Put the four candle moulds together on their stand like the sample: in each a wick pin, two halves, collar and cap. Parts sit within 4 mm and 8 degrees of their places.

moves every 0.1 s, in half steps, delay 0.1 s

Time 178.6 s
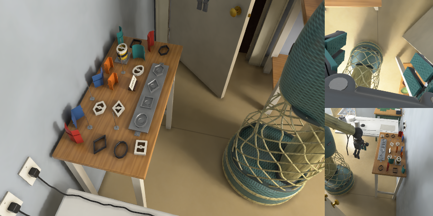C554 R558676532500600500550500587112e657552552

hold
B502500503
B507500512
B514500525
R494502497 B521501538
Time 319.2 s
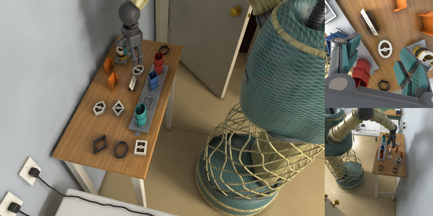C554 R467708474499600503452497588075e541576534

R391538552497586500500e451536470
R404534548496576501500e455534472
R419530538497562503500e462530476
R445522527500544503500e472524483
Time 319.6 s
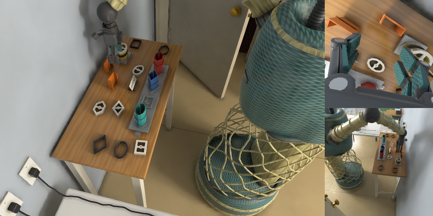C554 R445716485501600500510500600075e530583529

R467514516500528503500
R486506506
hold
hold
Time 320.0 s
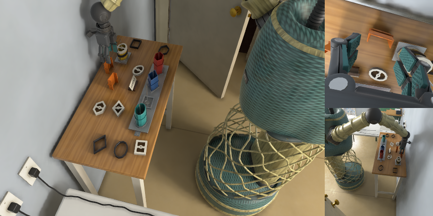C554 R439719488500600500527500596075e526587527

hold
R501518499
R501538499
R501544499
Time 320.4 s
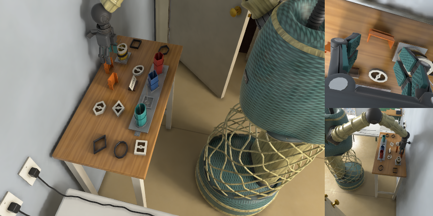C554 R439721488500600500527500596075e525588526

R500536497500500500497
R501526499
R503520500
R500510500
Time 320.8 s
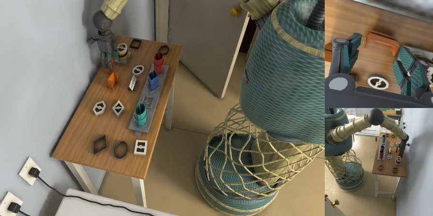C554 R439729488500600500527500596072e522591525

hold
hold
R501500499500500500479
hold
hold
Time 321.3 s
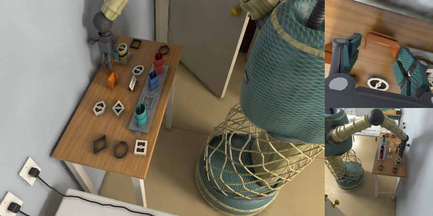C554 R439730488500600500527500596072e521592524

R500498500
R500498500500500500493
hold
hold
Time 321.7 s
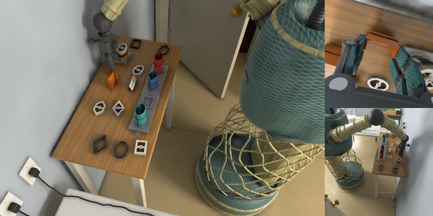C554 R439730488500600500527500596055e521592524

hold
R501490499
R503478497500496500500e510490507
R508456489500484500500e520482514
R517438480500470500500e530472518
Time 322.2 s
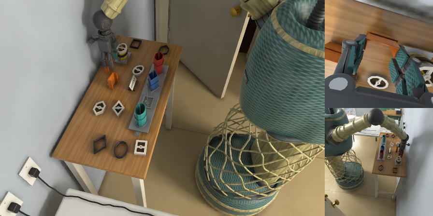C554 R439727487500600500524500597055e522591525

R527422470500452500500e537466523
R537412460501436499500e541468530
R541410453501422499500e540472534
R544414448500416500500e537478534
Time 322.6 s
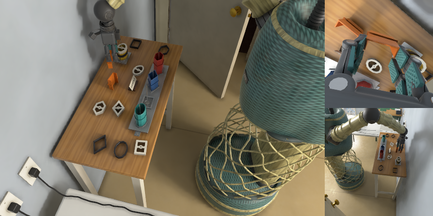C554 R446710480500600500485500599055e530584530

R545422446499414499500e533486533
R545436446501412499500e524496530
R545456446501412499500
R545476446500414497500
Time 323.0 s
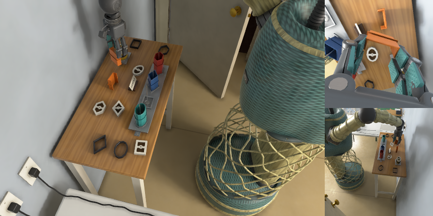C554 R455694469499600501428499570055e537581536

R544490448499414499500e496518518
R547498448499414499500e490524518
R547502448500414500500e487522513
R544500448500412500500e484522507
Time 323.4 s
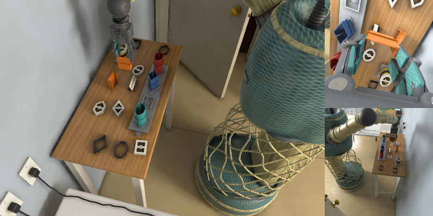C554 R465692458500600500401500512055e537584540

R545500446499412499500e484522504
R545500446499414499500e483522500
R545500449500414500500e482522499
R547500448500414500500e479522496
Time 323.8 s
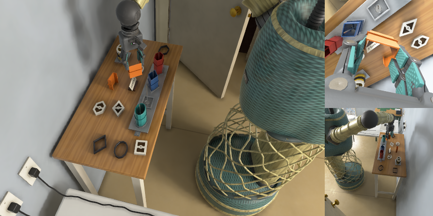C554 R474692446500600500414500449055e533588541

R544500448500416500500e479520493
R542502452500420497500e479520490
R535500459499432499500e482516490
R527502467499448499500e484514493
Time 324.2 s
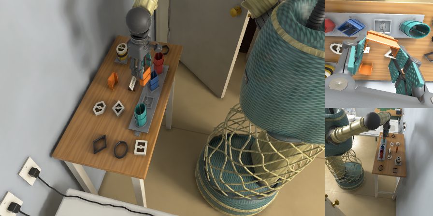C554 R484692436500600500459500409055e529592539

R517512480500468500500e486514492
R510530490500484500500
R504558496500494500500
R500582500
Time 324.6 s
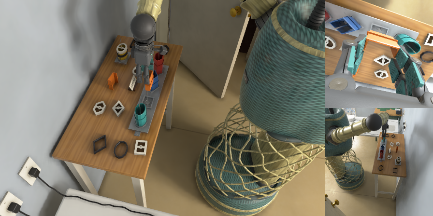C554 R487697432500600500479500402055e526595537

R499594499e467540487
R499590499e466544489
R500566500
R501540501
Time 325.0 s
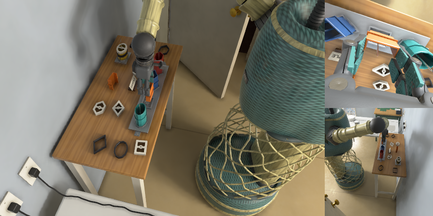C554 R487716432500600500479500402055e519602534

R503518500
R501504499
hold
hold
R497508503
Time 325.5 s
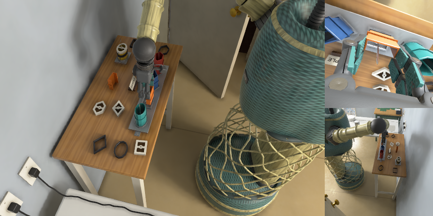C554 R487720432500600500479500402055e517604533

R494516506
R494520503
R496518501
R500514500
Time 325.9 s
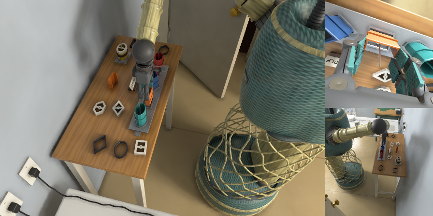C554 R486723433500600500479500402055e516606533

R501510499
R501508499
R500508500
R500508500
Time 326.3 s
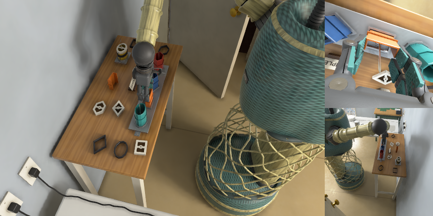C554 R486725433500600500479500402055e516607532

R500506500e497512506
Re499510507
hold
hold
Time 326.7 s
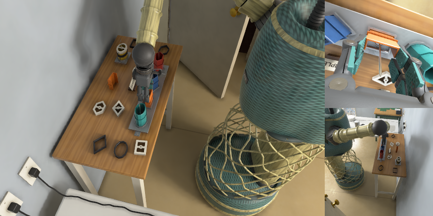C554 R486726433500600500479500402055e515609532

R501500499
hold
hold
R500500500500500500513
hold
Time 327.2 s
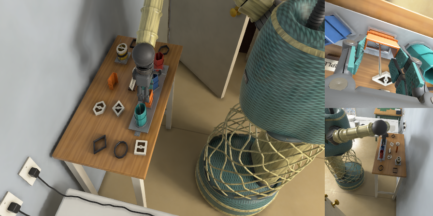C554 R486726433500600500479500402055e515608532

hold
hold
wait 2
R501488499
R500474500
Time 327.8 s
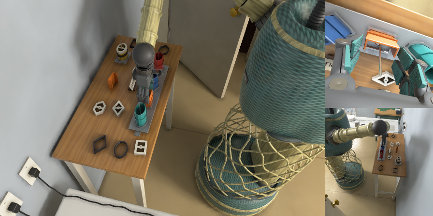C554 R486726433500600500479500402068e515609532

R499458501
R493454504
R479468513499502499500
R460486525500504500500
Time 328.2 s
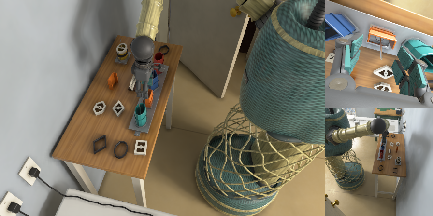C554 R485718434499600500479500402068e518604534

R438498540500506500500e504518527
R421500551500506500508e503526531
R408504561500508500500e501528530
R401506565500508500500e499526524
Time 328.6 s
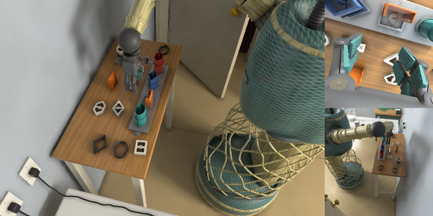C554 R470717443500600500474500403076e519607539

R398506565500510500500e496528518
R402504564501508501500e494526511
R417504555501506501500e494522506
R432502542501506501500e494518503
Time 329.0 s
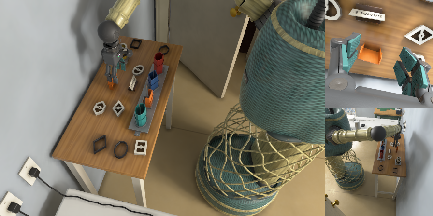C554 R449719457501600500469500405076e518614543

R455502528
R472500517500502503500
R487498507500502503500
R496498501
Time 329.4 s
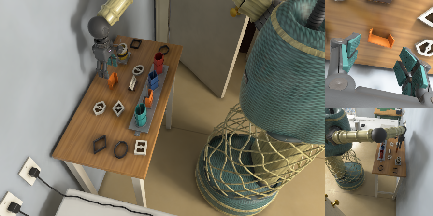C554 R440719463500600500466500406076e517617544

hold
hold
R499518499
R499536499500502500500
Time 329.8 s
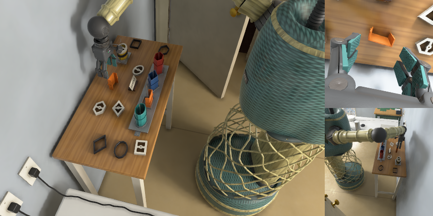C554 R440719463500600500466500406076e517617544

R499542499
R499536499500500500496
R500528500
R501520499e494514500
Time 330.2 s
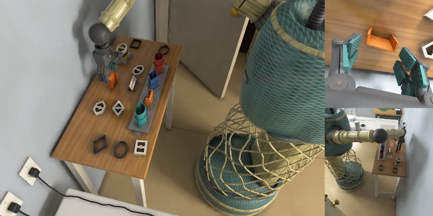C554 R440728463500600500465500406072e515620542

R501510499e497510503
hold
hold
R501500499500500500479
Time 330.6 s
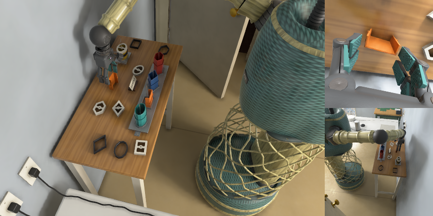C554 R440729463500600500465500406072e515622543

hold
R500500500
hold
hold
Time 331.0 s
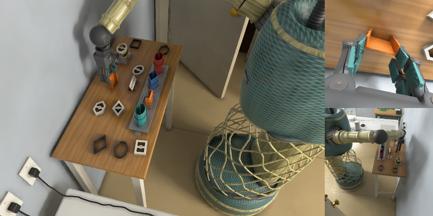C554 R440730463500600500465500406055e515622543

hold
R504484496500500500493
R511468492500500500504
R528446480500498500500
R550436465500494500500e518460501
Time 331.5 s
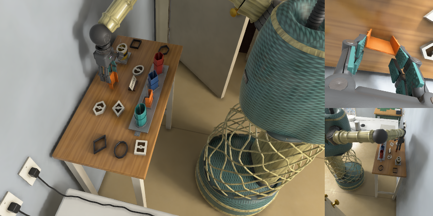C554 R441727462500600500465500406055e515620543

R574448446501492499500e514464497
R591472432501492499500e508468489
R600490425501490499500e503470480
R603500425499488499500e499474473
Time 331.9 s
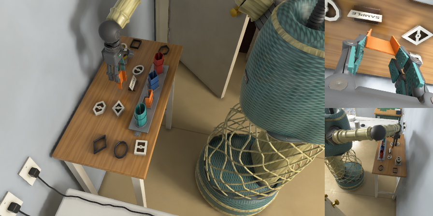C554 R455716452499600500470500405055e519611542

R593510432499490499500e494482472
R578516445499492499500e492490472
R554518460e490496476
R531512477499496499500e493500487
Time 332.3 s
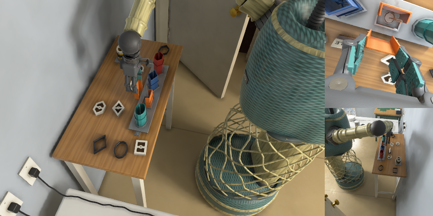C554 R475718437499600500477500403055e518607536

R514506489e494504494
R504502496e497502497
Re499502499
R500500500
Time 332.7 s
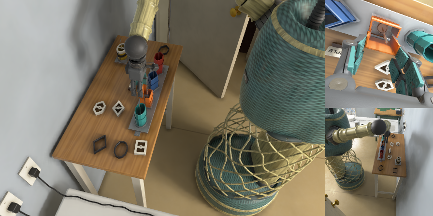C554 R479719434500600500479500402055e517607534

hold
R504508499
R508518497
R507522499
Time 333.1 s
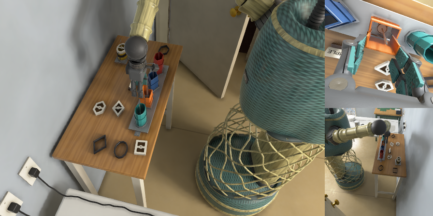C554 R480721434500600499479499402055e517607534

R506518500
R503514500
R500510500
R499508499
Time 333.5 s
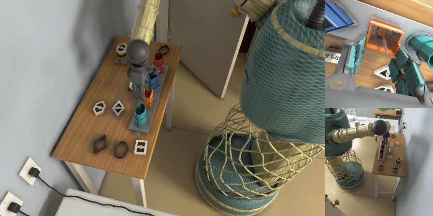C554 R480725434500600499479499402055e515608533

R501508499
R501508499
R500508500
hold
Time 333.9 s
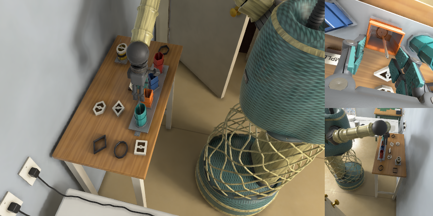C554 R480726434500600500479500402055e515609533

hold
R500502500500500500513
hold
hold
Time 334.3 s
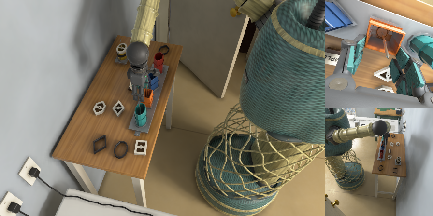C554 R480727434500600499479500402064e515609532

hold
hold
hold
R501486499e503500506
R501470499e508492508
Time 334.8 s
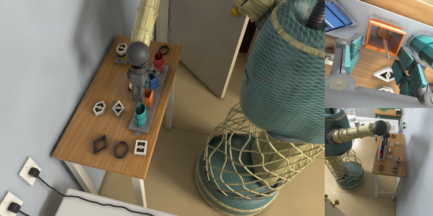C554 R480727434500600499479500402068e515609532

R500442500e518478513
R501422499500502500500e525466514
R500420494501506499500e523464506
R496434484501510499500
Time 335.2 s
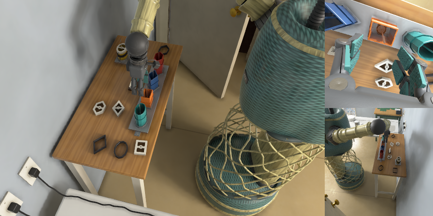C554 R480713434500600499477499403068e518605535

R489458463500522500500
R483480441500538500500
R477494415500558500500e475480409
R469500395500572500500e470480388
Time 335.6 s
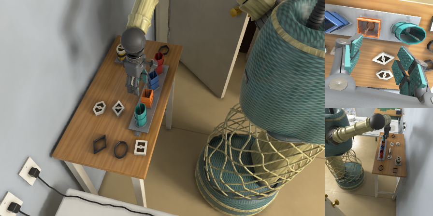C554 R478705425500600500457500410068e519598528

R466502384500578500500e472480373
R466502378500582500500e479482366
R468512377501584501500e482490363
R466528381500582503500e485502360
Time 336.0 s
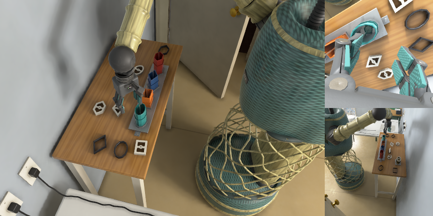C554 R470706400501600500414501450068e513594502

R468556388499576501500e483520367
R472580401499568501500e482538374
R476592425499554501500e482548397
R483590446499538501500e483550424
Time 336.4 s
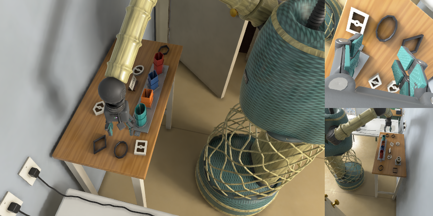C554 R464719377501600500400501501068e509599473

R490566473499520501500e487538456
R497542492500508503500e493520482
R500520500e496508496
Re499502501
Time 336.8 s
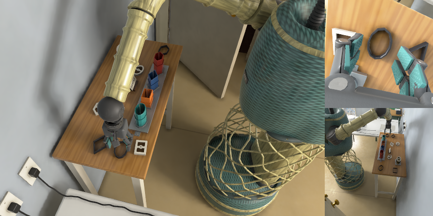C554 R462732371500600501401500515068e506607461

hold
hold
hold
hold
R500516500
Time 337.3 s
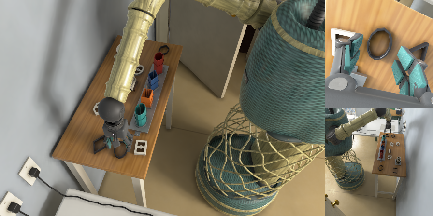C554 R462732372500600500401500515068e506607461

R499534499
R500540497
R500534497
R501526499
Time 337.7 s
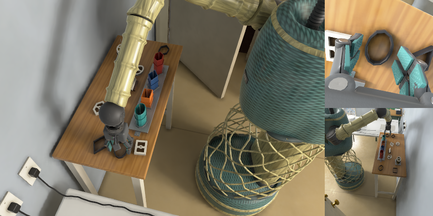C554 R462738371500600500401500515068e505610459

R500518500
R500510500
hold
hold
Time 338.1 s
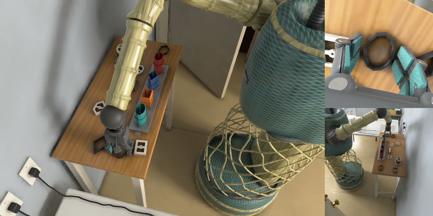C554 R462742371500600500401500515068e504613458

R500498500500500500481
hold
R500500500
hold
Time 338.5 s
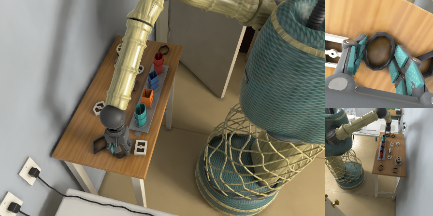C554 R462742371500600500401500515054e504613458

R501500501500500500492
hold
hold
R500500500500500500504
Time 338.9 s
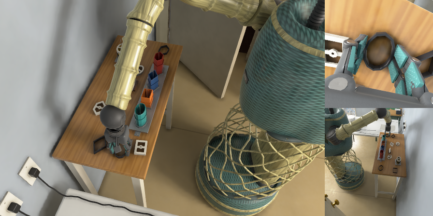C554 R462742371500600500401500515053e504613458

hold
hold
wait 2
R500488500
R500474500
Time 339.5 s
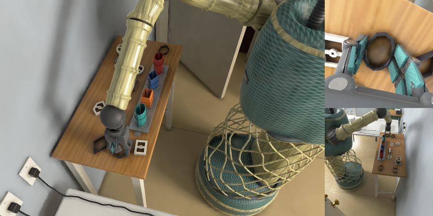C554 R462742371500600500401500515053e504613458

R500448500
R503424503e514460523
R510406513500502500500e520446537
R517400528e527436550
